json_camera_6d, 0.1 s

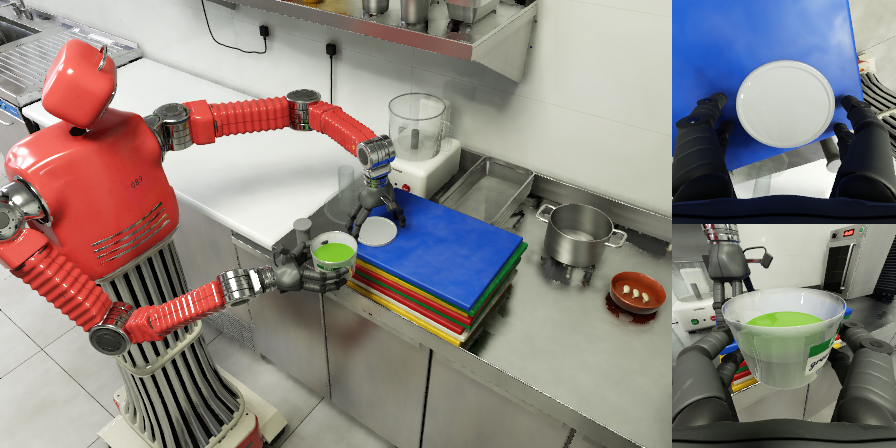R -9 89 1305, 91 -22 35, 41 57 -71, 97, tips 18 -56 147, 18 57 147, -18 54 147, -18 -52 147. L 106 9 1463, 4 77 64, -91 30 -30, 126, tips 19 72 147, 18 -72 147, -18 -72 146, -18 72 147. Camera 1117, -4 -77 -64
{"right": {"position": [-0.009, 0.089, 1.305], "rotation": [0.038, -0.790, -0.612, 0.411, 0.570, -0.711], "gripper": 0.097, "thumb": [0.018, -0.056, 0.147], "index": [0.018, 0.057, 0.147], "middle": [-0.018, 0.054, 0.147], "ring": [-0.018, -0.052, 0.147]}, "left": {"position": [0.106, 0.009, 1.463], "rotation": [0.416, 0.568, -0.710, -0.908, 0.296, -0.296], "gripper": 0.126, "thumb": [0.019, 0.072, 0.147], "index": [0.018, -0.072, 0.147], "middle": [-0.018, -0.072, 0.146], "ring": [-0.018, 0.072, 0.147]}}

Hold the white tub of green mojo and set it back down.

{"right": {"position": [-0.010, 0.088, 1.305], "rotation": [0.037, -0.790, -0.612, 0.411, 0.570, -0.711], "gripper": 0.082, "thumb": [0.018, -0.031, 0.147], "index": [0.018, 0.014, 0.143], "middle": [-0.018, 0.013, 0.142], "ring": [-0.018, -0.013, 0.142]}, "left": {"position": [0.106, 0.014, 1.467], "rotation": [0.416, 0.567, -0.710, -0.908, 0.296, -0.296], "gripper": 0.126, "thumb": [0.019, 0.072, 0.147], "index": [0.018, -0.071, 0.147], "middle": [-0.018, -0.071, 0.146], "ring": [-0.018, 0.072, 0.147]}}
